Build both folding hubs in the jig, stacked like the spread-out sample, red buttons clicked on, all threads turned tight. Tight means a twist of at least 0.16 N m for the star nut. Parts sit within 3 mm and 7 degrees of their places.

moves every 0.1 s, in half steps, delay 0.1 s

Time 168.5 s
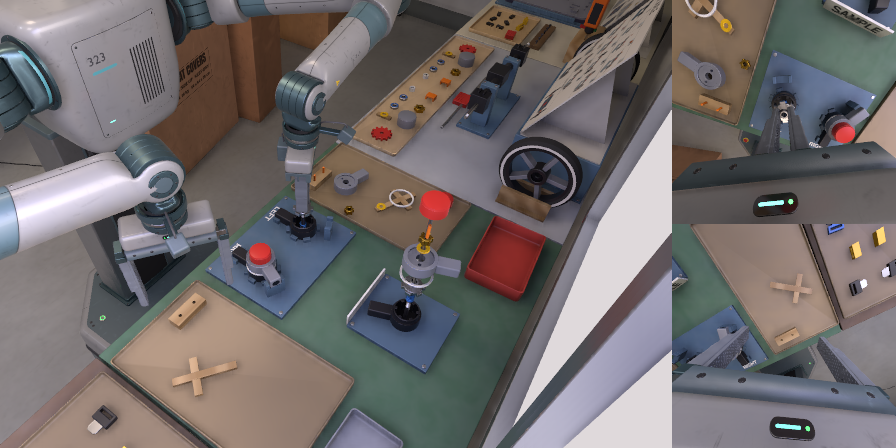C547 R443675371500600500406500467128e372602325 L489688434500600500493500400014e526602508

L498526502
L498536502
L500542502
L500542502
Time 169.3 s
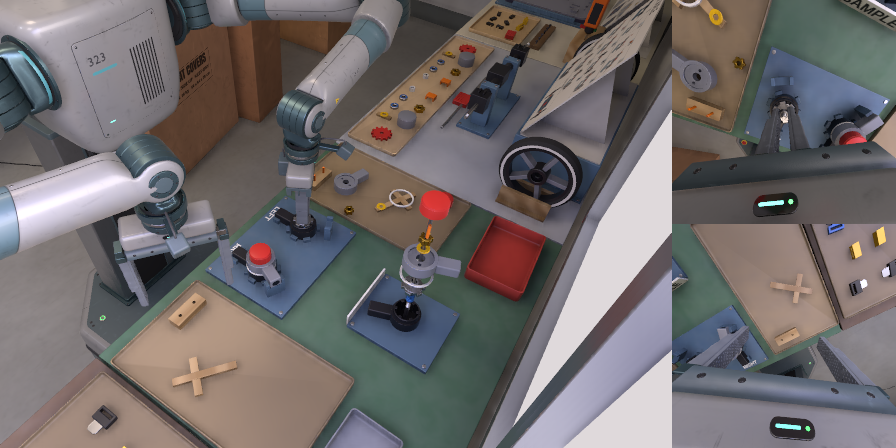C547 R443675371500600500406500467128e372602325 L489697434500600501493501400014e527608506

hold
hold
L500500502500500500510
L500500502500500500507
hold
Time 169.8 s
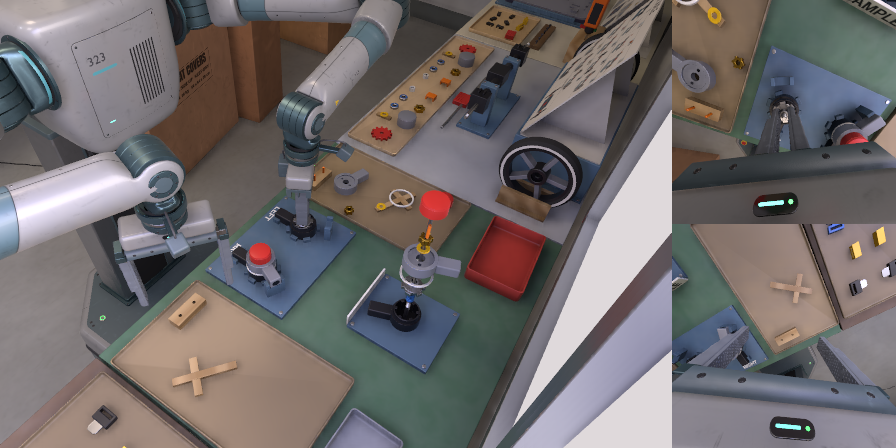C547 R443675371500600500406500467128e372602325 L489698434500600500493501400022e527608506

L498498502
L498492502e498490498
L498480502
L500462502
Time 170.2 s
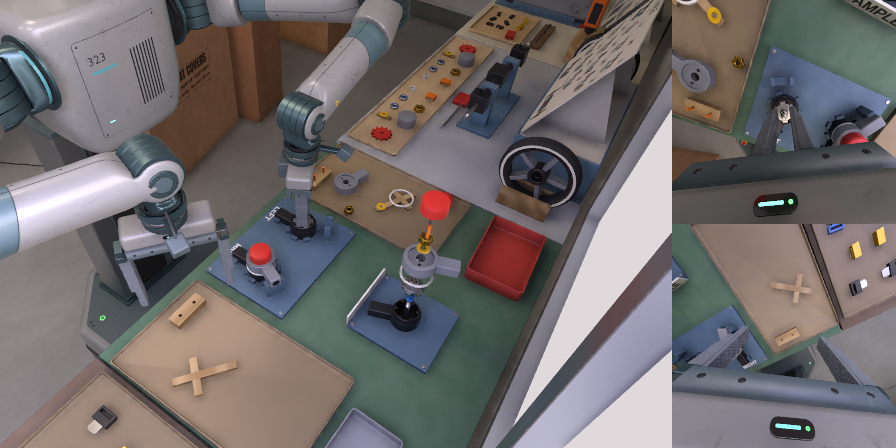C547 R443675371500600500406500467128e372602325 L489698434500600501493501400021e527608506

L503442505
L522440514498502500500
L550452527498504500500
L586472545500508500500
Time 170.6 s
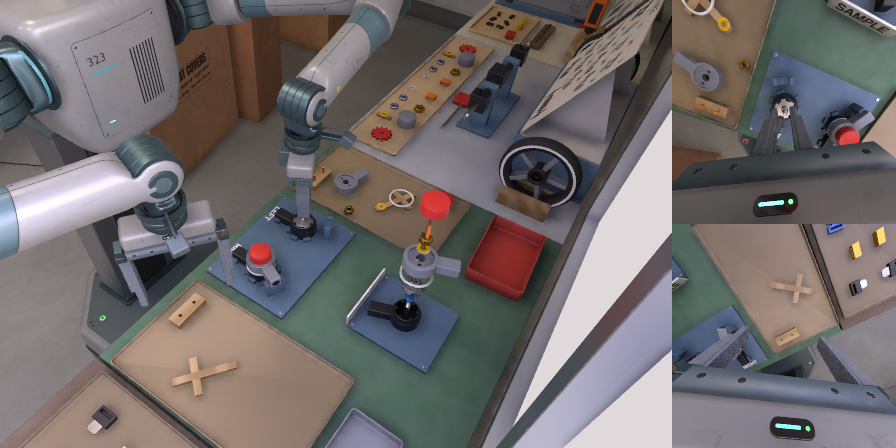C547 R443675371500600500406500467128e372602325 L490690435500600500493500400021e527603508

L619486561500510500500
L642494573500512500500e510512609
L657498580500514500500e506514609
L661498580500514500540e502514606
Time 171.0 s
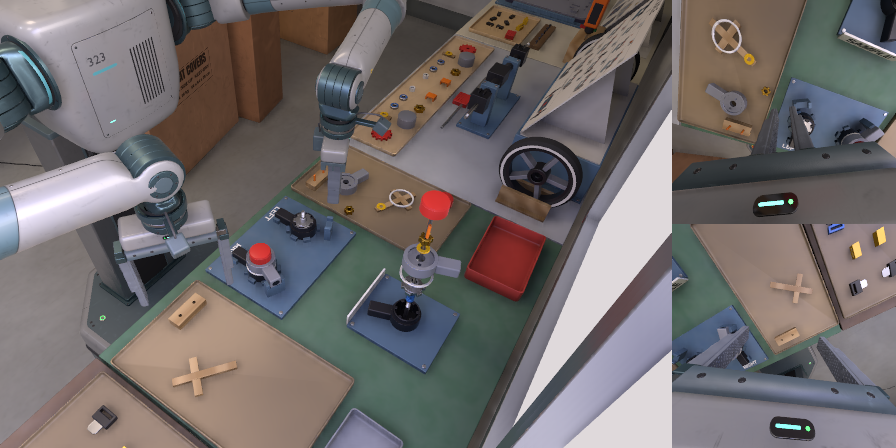C547 R443675371500600500406500467128e372602325 L508688443500600500488500401021e529604522

L661498580500514500540e499516591
L649502576500512498540
L634510570500512498522
L606526555500510498500
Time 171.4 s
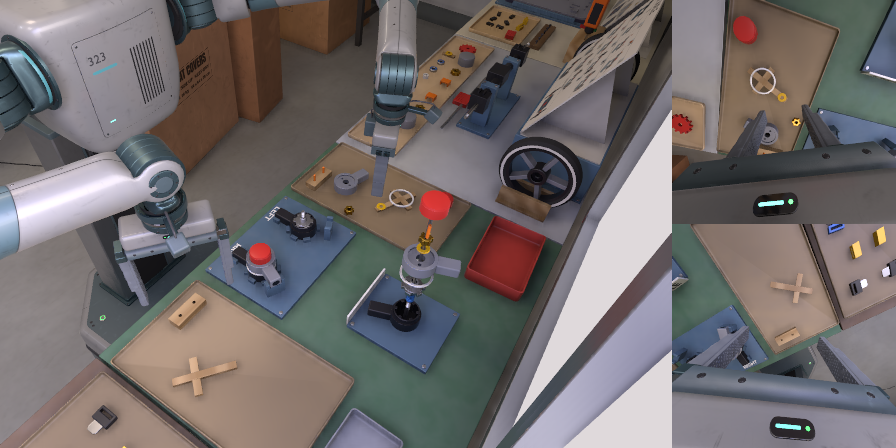C547 R443675372500600500406500467128e372602325 L533688455499600500480500402078e529606538

L576546539
L547560524500504498500
L524564514
L509552506
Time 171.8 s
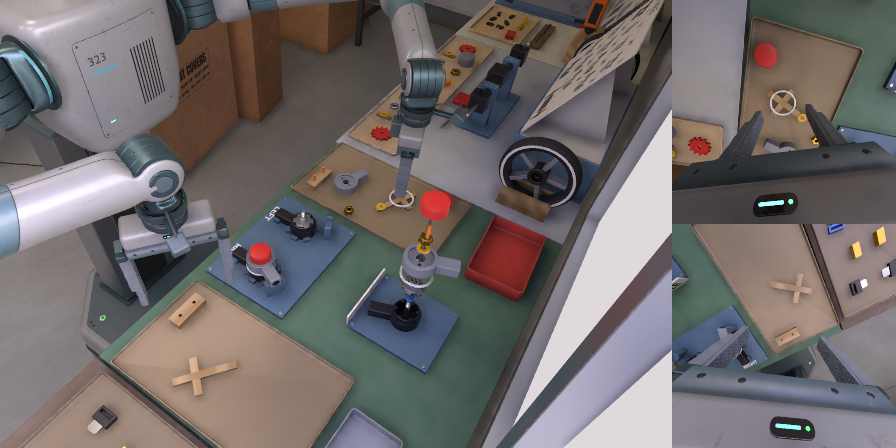C547 R443675372500600500406500467128e372602325 L546695461499600500477500403079e529610543

L502536502e502512490
Le502504490
hold
hold
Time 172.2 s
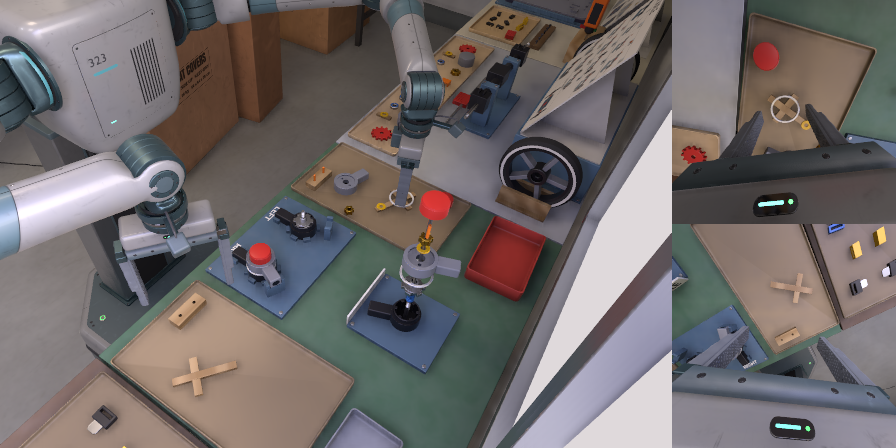C547 R443675372500600500406500467128e372603325 L546701462500600500476500403079e529613543

L498500502
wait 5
L498498500
hold
hold
L498504498500500500492
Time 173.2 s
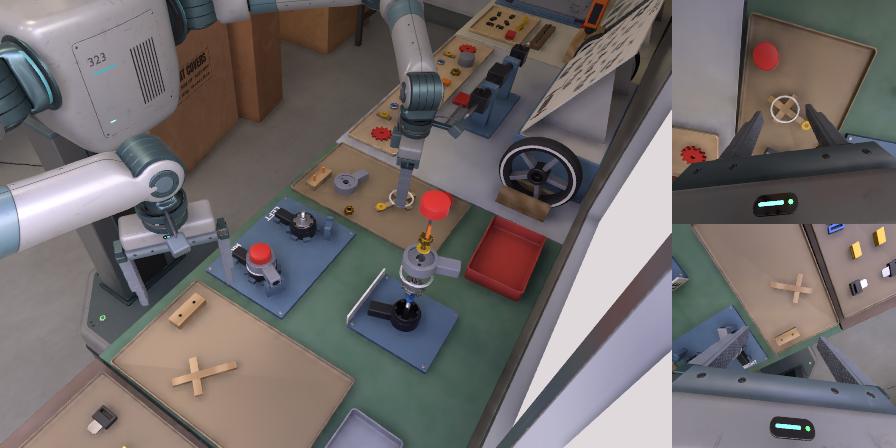C547 R443675372500600500406500467128e372602325 L546701462500600500476500403079e529613543

L498512498
L498522498
L498528498
L498526500
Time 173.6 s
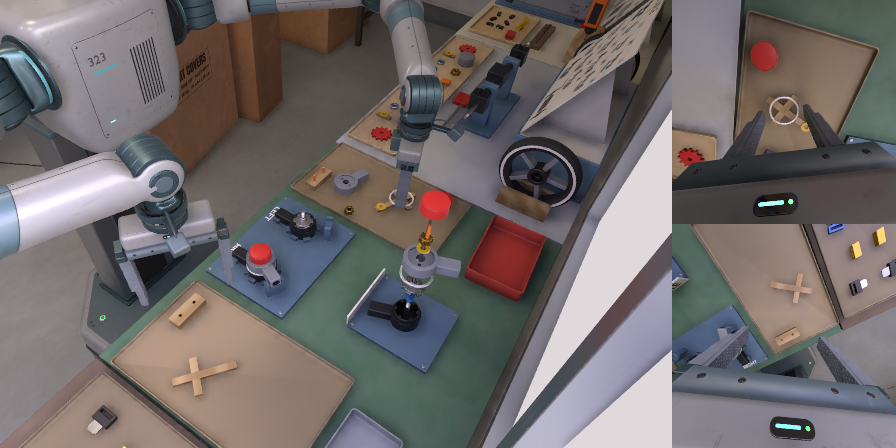C547 R443675371500600500406500467128e372602325 L546703461500600500476500403071e529614542

L498518500
L498510502
hold
hold
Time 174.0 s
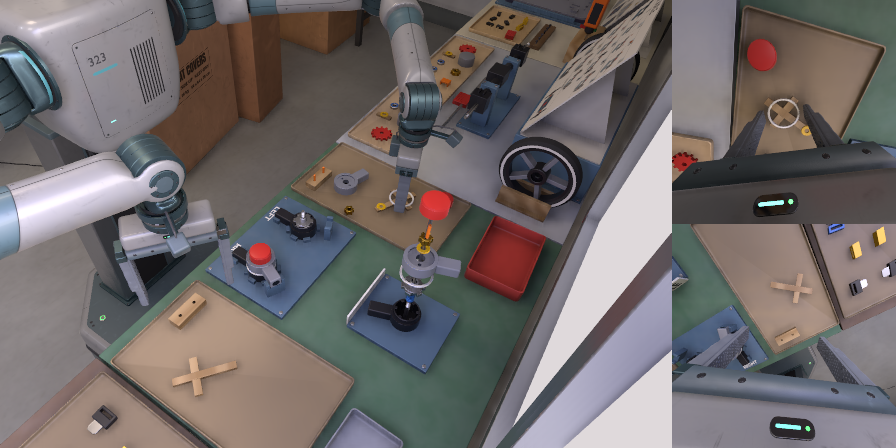C547 R443675371500600500406500467128e372602325 L546707461500600500476500403071e530616542

hold
L500498502500500500484
hold
hold
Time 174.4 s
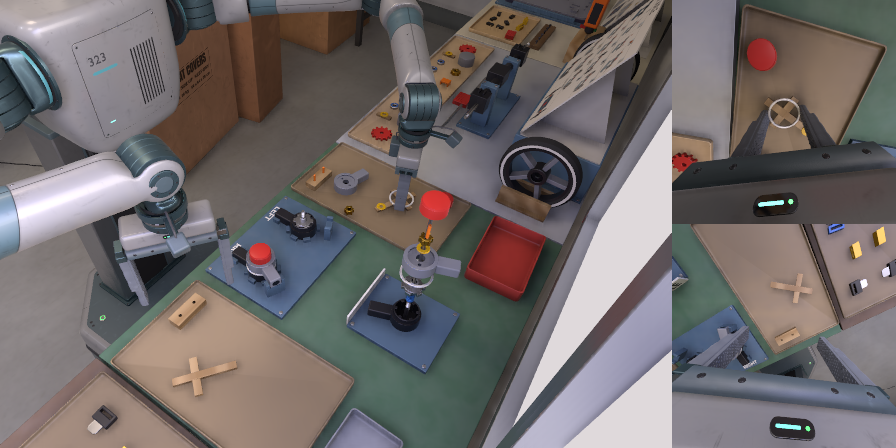C547 R443675371500600500406500467128e372602325 L546707461500600500476500403058e530616542

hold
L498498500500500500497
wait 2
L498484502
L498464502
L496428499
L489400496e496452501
